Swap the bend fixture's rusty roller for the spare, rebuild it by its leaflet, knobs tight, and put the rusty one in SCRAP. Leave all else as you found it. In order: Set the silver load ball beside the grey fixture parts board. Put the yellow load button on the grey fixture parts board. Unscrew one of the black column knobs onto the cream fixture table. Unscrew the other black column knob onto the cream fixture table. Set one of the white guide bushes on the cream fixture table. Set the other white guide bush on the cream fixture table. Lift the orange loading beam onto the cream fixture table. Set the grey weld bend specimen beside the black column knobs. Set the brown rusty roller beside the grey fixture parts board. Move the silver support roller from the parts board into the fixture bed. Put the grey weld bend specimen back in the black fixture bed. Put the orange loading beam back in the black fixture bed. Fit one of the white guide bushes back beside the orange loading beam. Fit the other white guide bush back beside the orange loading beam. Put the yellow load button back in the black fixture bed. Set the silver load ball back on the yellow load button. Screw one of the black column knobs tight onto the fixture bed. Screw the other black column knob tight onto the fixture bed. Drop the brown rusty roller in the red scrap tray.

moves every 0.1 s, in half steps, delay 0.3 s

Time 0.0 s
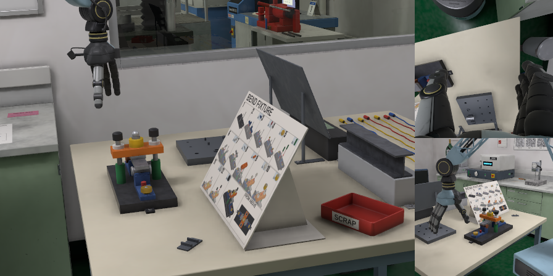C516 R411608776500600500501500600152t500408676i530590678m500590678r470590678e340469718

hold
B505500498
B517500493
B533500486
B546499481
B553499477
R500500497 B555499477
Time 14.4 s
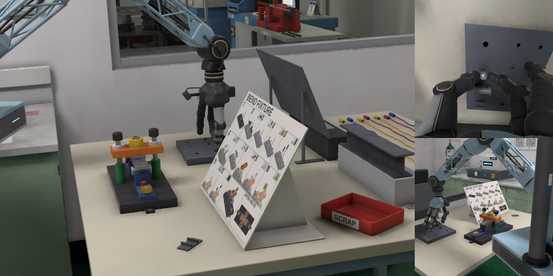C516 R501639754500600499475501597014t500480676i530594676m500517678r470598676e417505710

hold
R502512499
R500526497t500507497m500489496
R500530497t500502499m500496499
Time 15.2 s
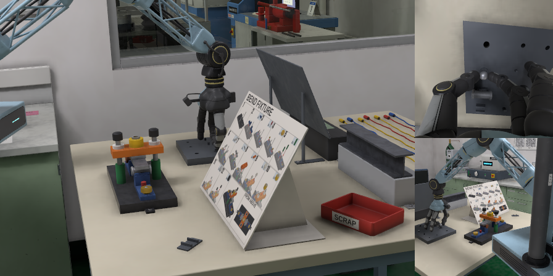C516 R502644754500600499475501597015t500479676i530594676m500518678r470598676e418507710

Rt500497500i500502499m500503500r500502499
Rt500493500i500511495m500507500r500510494
Rt500494500i500517491r500515491
Ri500521488r500515490
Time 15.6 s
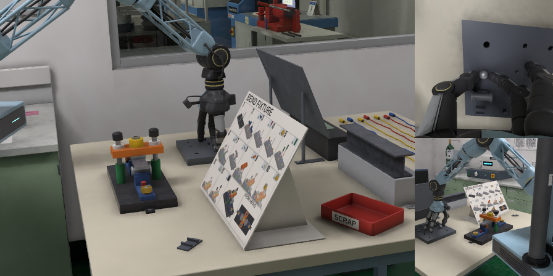C516 R502645754501600499475501597018t500478676i530594676m500519678r470598676e419508710

Ri500518488r500514490
R500490500i500513490r500512491
R500476500i500508493r500510492
R495460496t500497500m500503500
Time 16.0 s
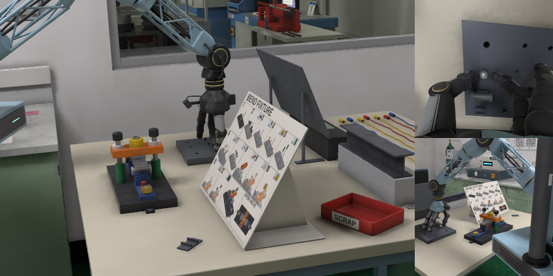C516 R502645754501600499475501597031t500472676i530613666m500526678r470613667e419508710

R490452490t500494500m500506500
R476446473t500491500m500509500
R458440451i500501499r500501499
R442438431
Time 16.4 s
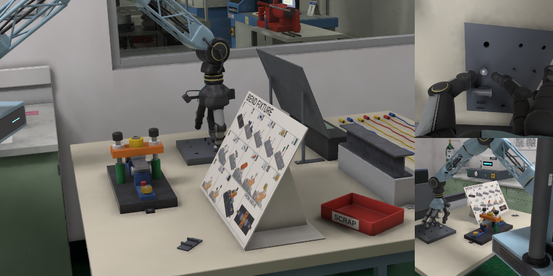C516 R501640753501600500475501597033t500471676i530624658m500527678r470624658e417505710

R434438420501500502500
R429442416
R426446412
R423450412
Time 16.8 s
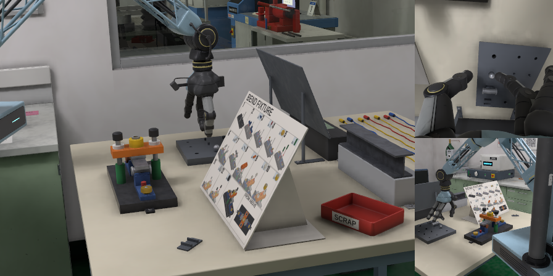C516 R492627742501600499475501597049t500463676i530624657m500535678r470625657e408494703

R423452412
R425456411
R424460409
R421466409
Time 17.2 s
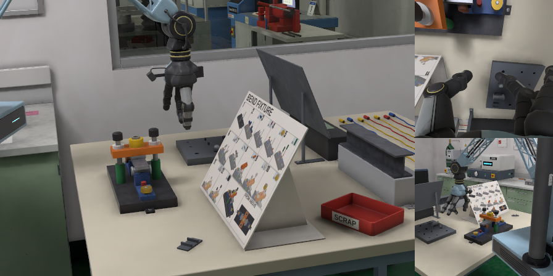C516 R476616724501600500475500597050t500462676i530625657m500536678r470625657e391479694

R420470407
R424480409
R431494416
R447512435500500500500
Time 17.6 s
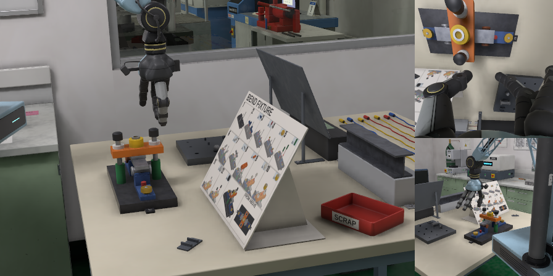C516 R460608706501600500475500597050t500462676i530625657m500536678r470625657e373469687

R468524461
R486524483
hold
R498504501
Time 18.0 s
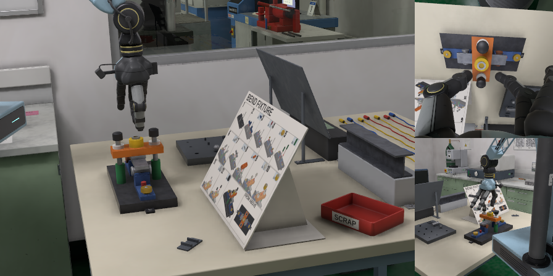C516 R447608690502600500475500597050t500462676i530625657m500536678r470625657e360464685

hold
hold
R500512500
R500526500
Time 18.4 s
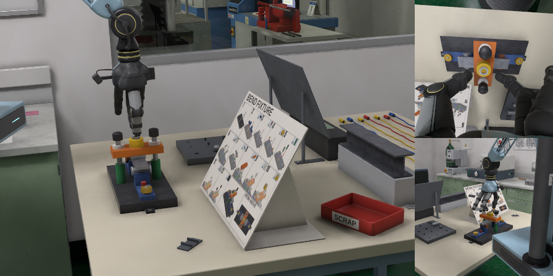C516 R446611689501600500475500597050t500462676i530625657m500536678r470625657e360464684

R500536500
R500536500t500502500m500498500
R500530500t500505500m500494500
R500522500
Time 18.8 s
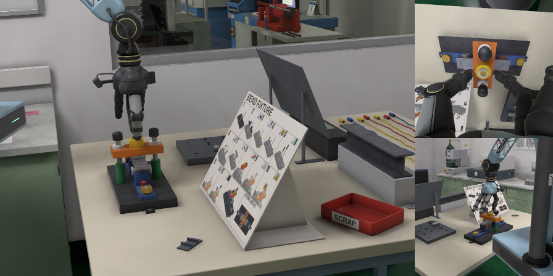C516 R446615689501600500475500597050t500462676i530625657m500536678r470625657e362465683

R500512500500498500500t500505500m500494500
Rt500505500m500494500
Rt500505500m500494500
Rt500501499m500498499
